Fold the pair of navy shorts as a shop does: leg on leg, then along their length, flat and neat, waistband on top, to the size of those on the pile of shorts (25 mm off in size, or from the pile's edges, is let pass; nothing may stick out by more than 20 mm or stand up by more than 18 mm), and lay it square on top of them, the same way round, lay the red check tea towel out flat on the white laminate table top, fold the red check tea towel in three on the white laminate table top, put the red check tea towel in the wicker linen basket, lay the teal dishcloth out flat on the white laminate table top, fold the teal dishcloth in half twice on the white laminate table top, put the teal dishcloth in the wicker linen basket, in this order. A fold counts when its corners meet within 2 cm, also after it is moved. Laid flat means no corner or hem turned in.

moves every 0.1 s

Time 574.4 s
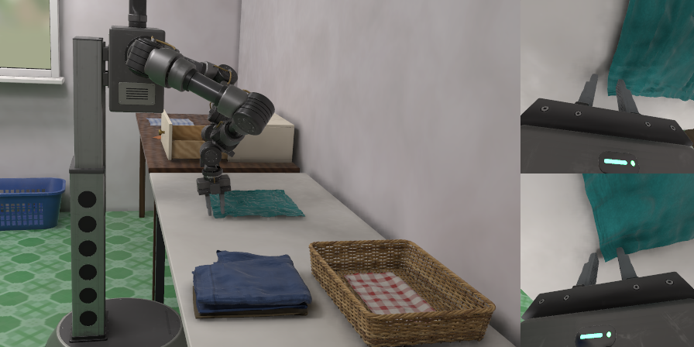C514 R476662744512599507597487522038e504565695 L466662822504598483521482404039e469559888

R493503499495500505500 L498503508510500503500
R493502497496501505500 L497502508509500502500
R492501497497501504500 L496501509507501501500
R489501497498500503500 L496500511505500501500e499502500
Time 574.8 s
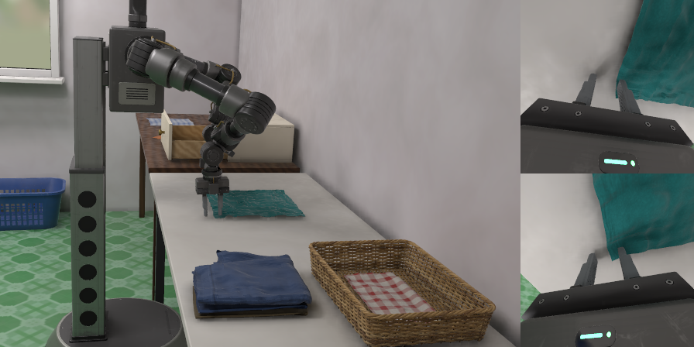C514 R473663744506600502598494521039e505565699 L465663825502600493521493403039e473558881

R485500496 L494500515503500501500e492507513
R484500496 L494501517e488508519
R486500497500500501500 L495501515e491503516
R491499497500501501503 L496499511501501500503e495500510
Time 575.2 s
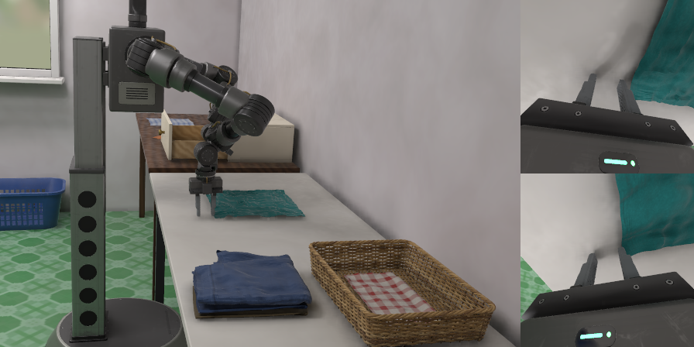C514 R467663742504600501598496522039e504567700 L463663833501600496521496402039e469560887

R496498497500503500500 L498497507501503500500e498497505
R500495498500505499500 L501494503500504500500
R501490498500505499500 L503490503500505500500
R501486498500505499500 L503487503500505500500
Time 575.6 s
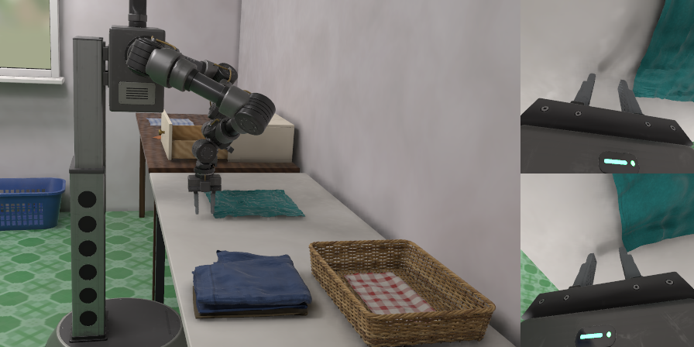C514 R467660741505600501599495515042e505566701 L463660834501600496515496401042e469558889

R501484498501505499500 L505483503500505500500
R501482498501504499500 L506481503500505500500
R501480497500504499503 L506480503500504500503
R501478498500504499500 L507479503500504500500
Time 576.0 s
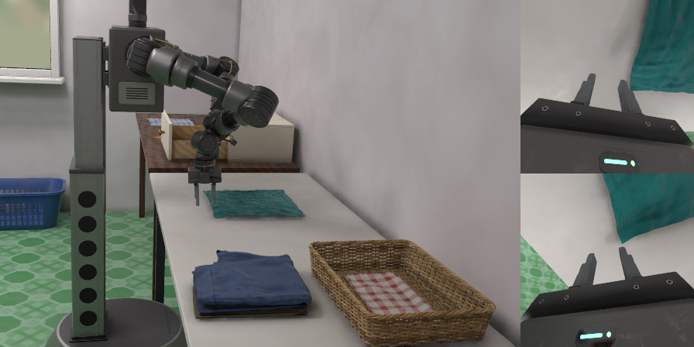C514 R467653740506600502599494509042e507561702 L465653835501600496509496400042e470551890

R501478498500504500500 L507478503500504500500
R501481498500504500500e506481510 L506480502500504500500
R501489499 L503489500
R500497500
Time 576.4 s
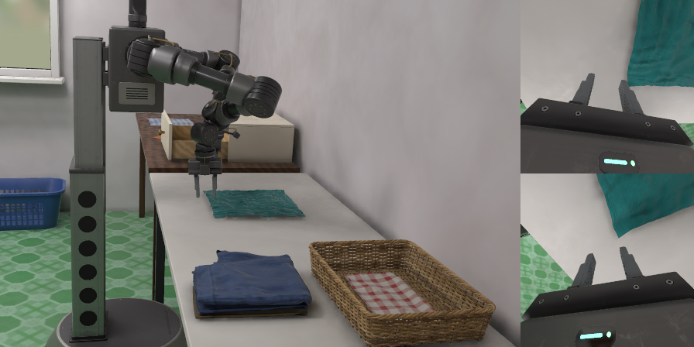C514 R467645739507600502600493504045e510554706 L467645836501600496504496400045e471545891

hold
hold
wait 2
R511495503500498500500 L508495499501505500500
R523490507500497501500 L517490497501511500500
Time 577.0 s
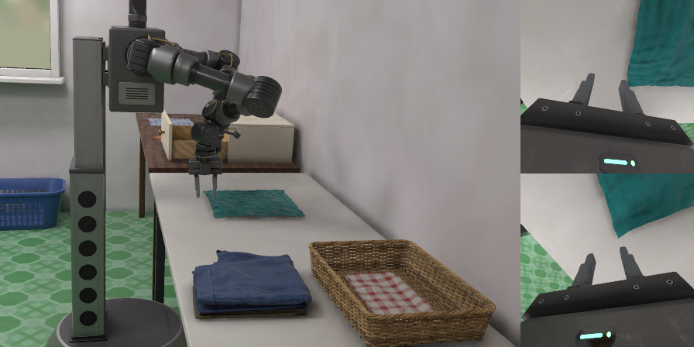C514 R469645740507600501600493505045e510552705 L469645836501600497501497400045e471544891

R531488508500497502500 L523488496501514500500
R533489508499496502503 L525489496501515500503
R535488510499496501500 L527488497501517500500
R536488511500496501500 L527489497500518500500e507483488
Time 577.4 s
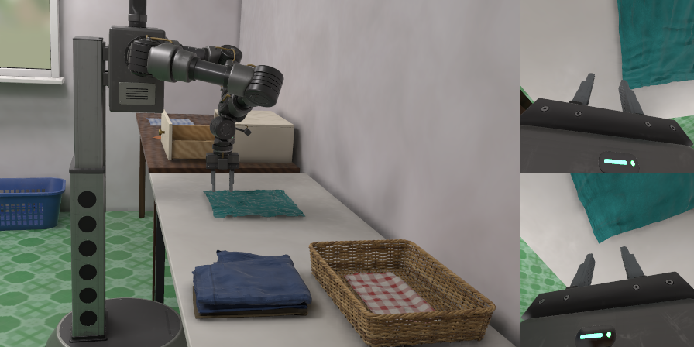C514 R483640743504600501599496511048e510543698 L479640834500600498479498402048e474538887

R537489511500495502500 L529490498500517499500
R539491510499495502500e502481498 L531491498501518499500
R540493511499495502500 L532493498501519500500
R541495512500496501503 L533495499501519500503
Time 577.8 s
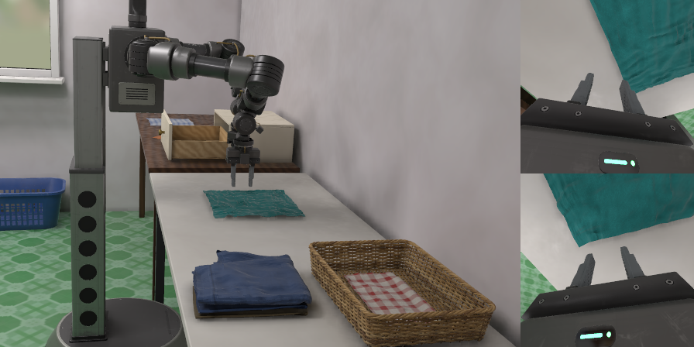C514 R497636747502600500599498517048e511536697 L490636833500600499457499410048e477532882

R541497512500497501500 L534497500501519500500
R542499512500498501504 L534498500501519500500
R542500511 L534500500500519499500
R542501511 L535501501500520499500
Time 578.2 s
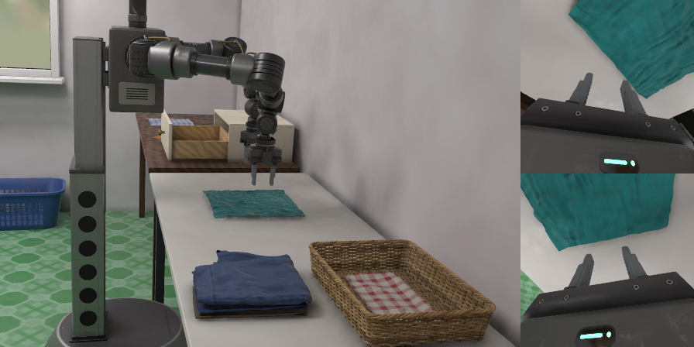C514 R517635753499600500598501521052e512535701 L507635833500600500431500428051e479530875

R541502512 L535501501500520499500
R540503512 L535502502500519500503
R539503511 L534503502500518500500
R538504511500500499503 L533504502500517499500e506513479
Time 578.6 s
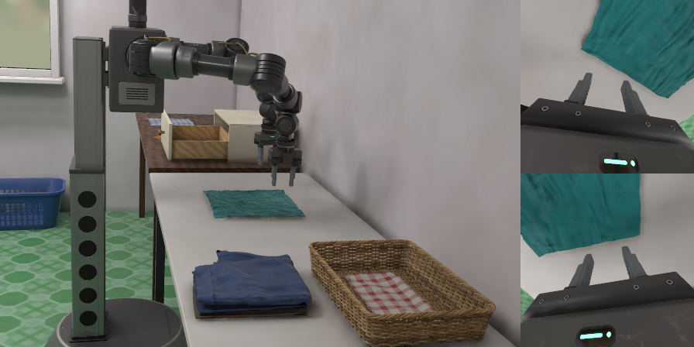C514 R535636757499600500598501521052e513536710 L522636833499600500413499450054e482531865

R536505510 L532505502500516499500e504520479
R534506510 L530507503500516500500e503523474
R532506510 L529508504500515500500e503522468
R529506508 L526507503500513499500e502522467
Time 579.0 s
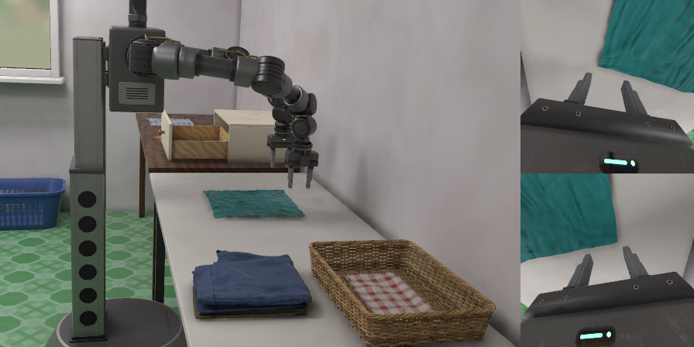C514 R548639761499600500598501521055e513539722 L533639834499600499405499469054e483540854

R518504505 L516503501501508499500e499515477
hold
hold
L500499501
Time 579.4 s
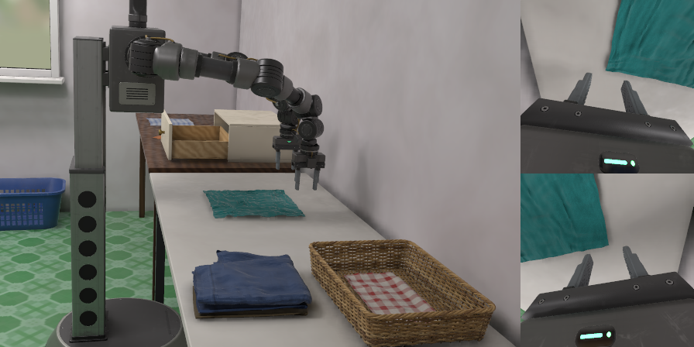C514 R554640763500600500598500521055e512541728 L539640834500600500402500479054e483544848

hold
hold
hold
R500504500e500503500 L500505500e500505501
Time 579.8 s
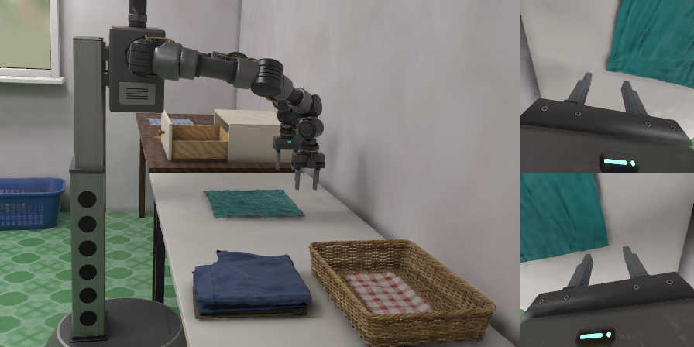C514 R554640763500600500598500521055e512541727 L539640835500600500402500479054e483544848

R500513500e500511500 L500513500e499512500
R500521500e500520500 L500521500e500521500
R500525500e500524500 L501524500e500524500
R500525500e500524500 L500525500e500525501
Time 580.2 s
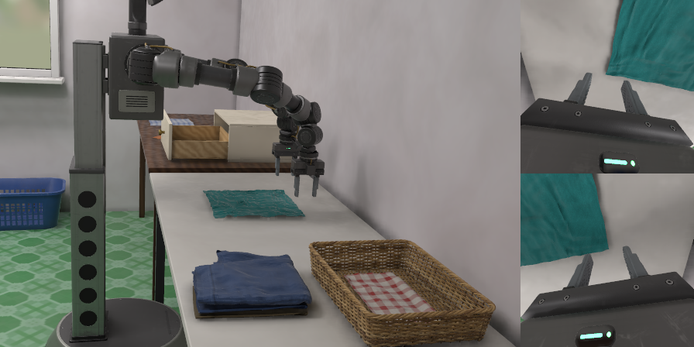C514 R554648763500600500598500521055e512548728 L539648835500600500402500478054e483552848

R500520500e500521499 L500520500e500520502
R500511500e500513499 L499512500e499513501
hold
hold
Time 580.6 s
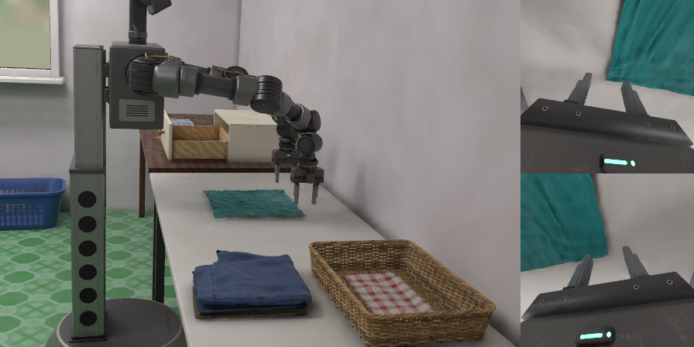C514 R554653763500600500598500521055e512554728 L539654835500600500402500478054e483557848

hold
L500500500
hold
hold
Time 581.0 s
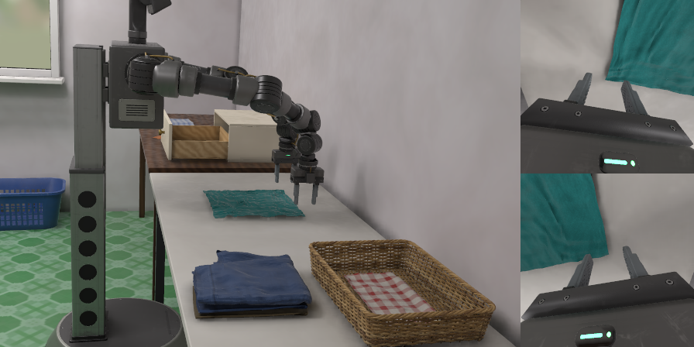C514 R554654763500600500598500521055e512554728 L539654835500600500402500478054e483557848

hold
hold
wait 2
R498504499500499500497 L499504500
R497508499 L499508499499500500495
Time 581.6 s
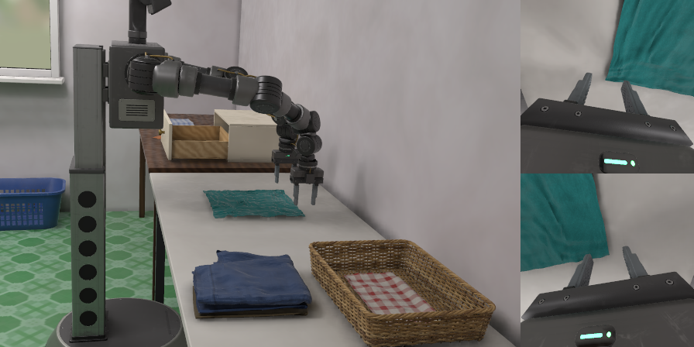C514 R553655762500600500598500522052e512554728 L539655834500600500402500478054e483558848

R497512499500500500495 L498513498
R498515499500500500495 L498515499
R498518499500500500497 L499517499500500500497
R499517500 L500517499
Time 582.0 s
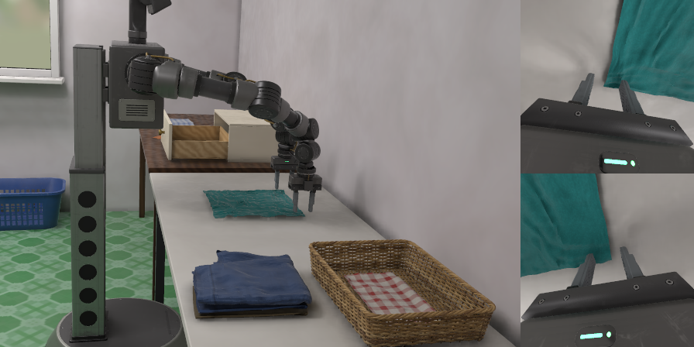C514 R553660762500600500598500522046e512559728 L538660834500600499402500478046e482563845

R500514500 L500514499500500501500
R499510500500500500495 L500510501500500501495
R498505499 L499505499
R498501499500500500495 L498501500500500500495
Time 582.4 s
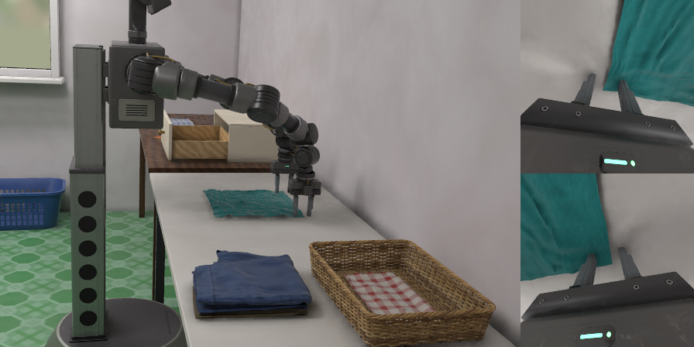C514 R552665762500600500598500522036e511562730 L538665834499600499402499478036e481568841

R497501500 L497501499
R497501500500500501495 L497501500500500500495
R497501499 L497501500
R497501499500500500495 L497501500500500500495
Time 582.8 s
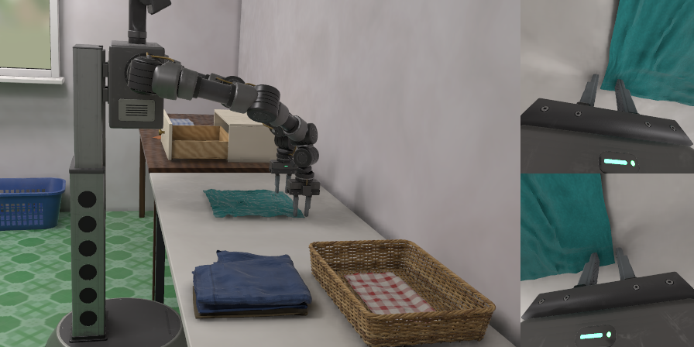C514 R551665762499600500598501522026e511562729 L537665834499600499402498478026e481567843

R497501499 L497501499
R498501499500500500495 L497501499500500500495
R497501499 L497501499
R497501500500500500495 L497501499500500500495
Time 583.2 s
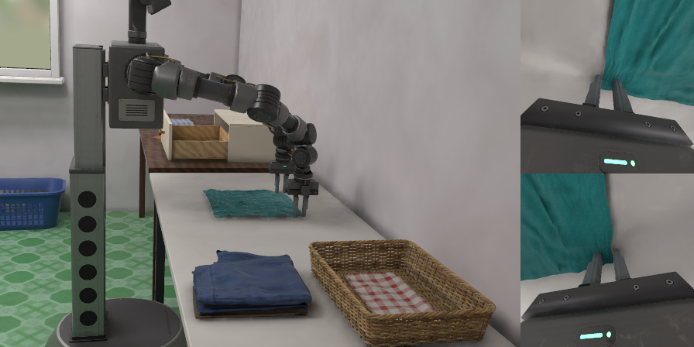C514 R550665761499600500598501522017e511561728 L535665833499600499402498479017e482566845

R497501500 L497501499
R498501499500500500495 L497501499500500500495
R497501499 L497501500
R497501499500500500497 L497501500500500500497
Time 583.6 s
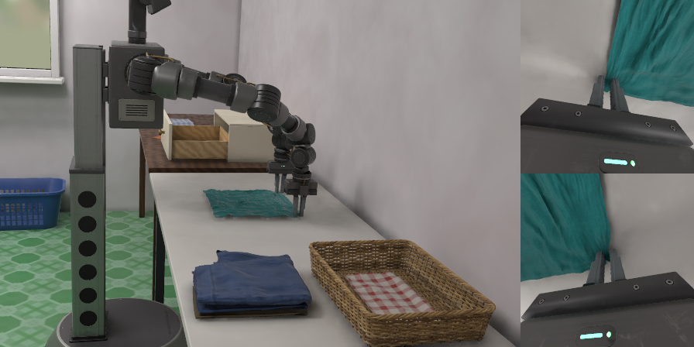C514 R549665761499600500598501522008e512561726 L534665833499600499402499479009e482565847

R497501499 L497501500
R498501499500500500497 L497501500500500500497
hold
R499501500500500500506 L500501500500500500505
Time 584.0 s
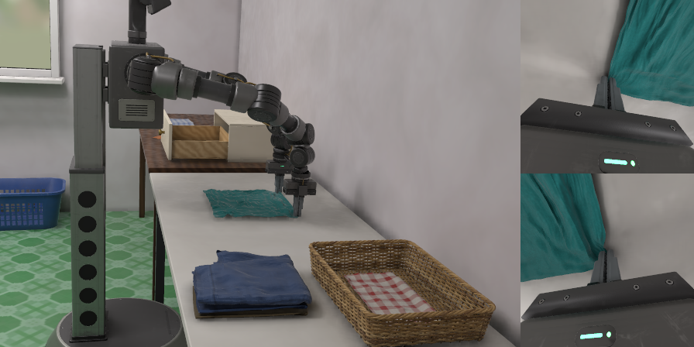C514 R548665761499600500598501522002e512561725 L533665833499600499402499479003e482564849

hold
R500501500500500500497 L500501500500500500497
R500501500500500500497 L500501500500500500497
hold
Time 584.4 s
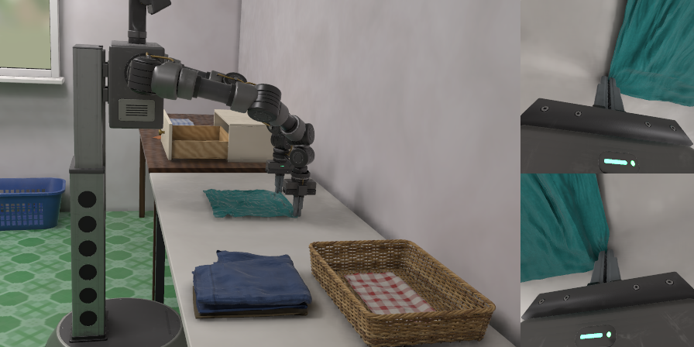C514 R548665761499600500598501522002e512561725 L533665833499600499402499479002e482564849

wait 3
L500501500500500500505
hold
hold
R498495499 L498495500
R496489499 L496489499
R494483499 L494483499
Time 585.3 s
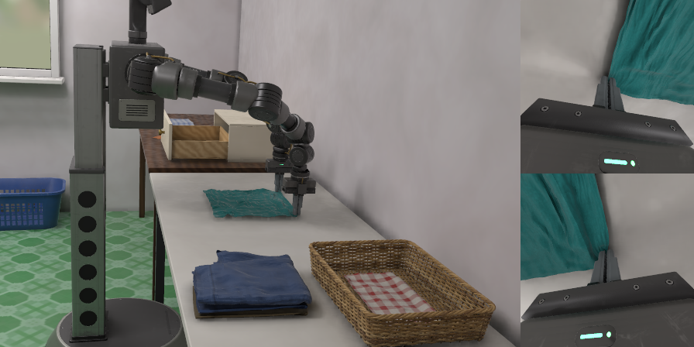C514 R547663761499600500598501522002e512559723 L533663833499600499402499479002e482562852

R492481499500500499500 L492481498500500499500
R490479498 L490479497
R488479497500500499500 L488478497500500499500
R487477497 L486477497500500499500
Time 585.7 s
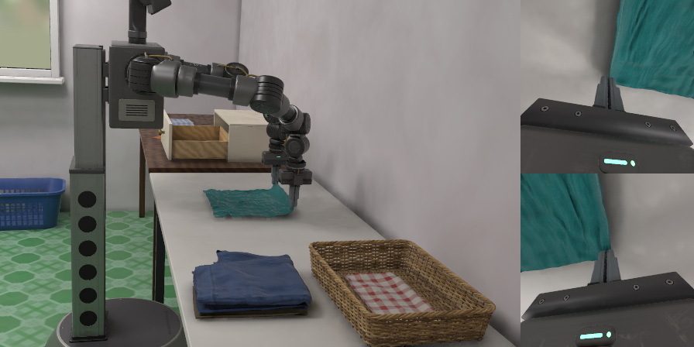C514 R544655760500600500598500522002e513552717 L529655832500600500402500479002e482553860

R485477496500500499500 L485477497500500499500
R483478496500500499500 L483477496500500499500
R482478496501500499500 L481478496
R481479495501500499500 L480480496501500499500
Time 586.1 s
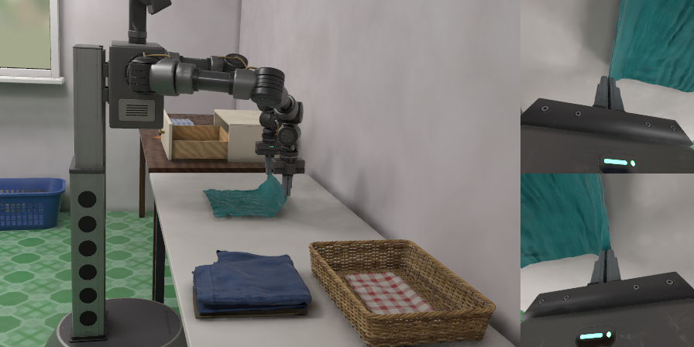C514 R537646759502600500598498522002e513545709 L522645830503600500402503479002e481545868

R480481495500500498500 L480482496501500498500
R479484495500500497500 L479484495501500497500
R479486495501500497500 L479485495501500497500
R479487495501500497500 L479487495500500497500
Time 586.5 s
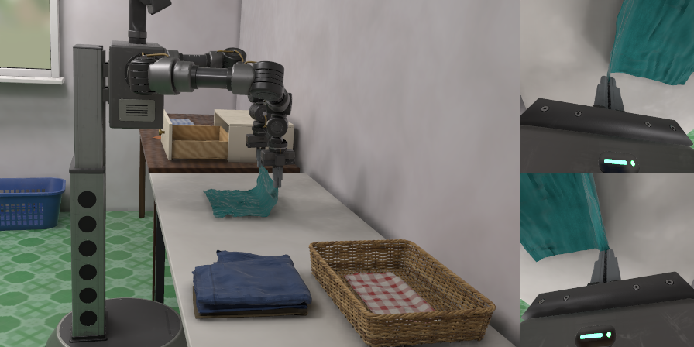C514 R528638757506600501597494522002e512540702 L514638829506600501402506479002e480540873

R479488495501500497500 L479488495500500497500
R480490496501500497500 L480490495501500497500
R481492496500500497500 L481492496501500497500
R483494496500500497500 L483494496501500498500
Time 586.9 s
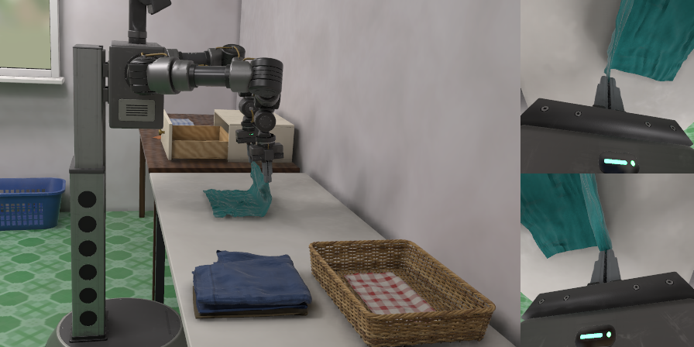C514 R519633755511599503597489522002e511537698 L505633826511599502403511479002e478536876

R486496496 L485495497501500498500
R492498498 L491497498
R497499499500500500500
hold
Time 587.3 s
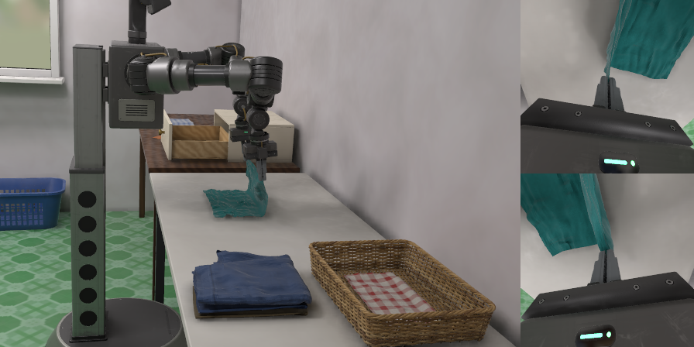C514 R515631754513599503597486522002e511537697 L500631825514599503403514479002e478535876

hold
hold
hold
hold
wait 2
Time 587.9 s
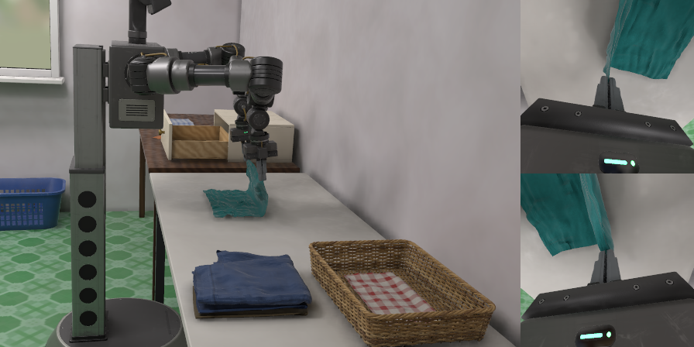C514 R515631754513599503597486522002e511537697 L500631825514599503403514479002e478535876

R496501499500500499500 L496502499500500499500
R491503498501500498500 L491503498499500498500
R488505497501500497500 L487504497499500497500
R486505496501500497500 L485505496500500497500
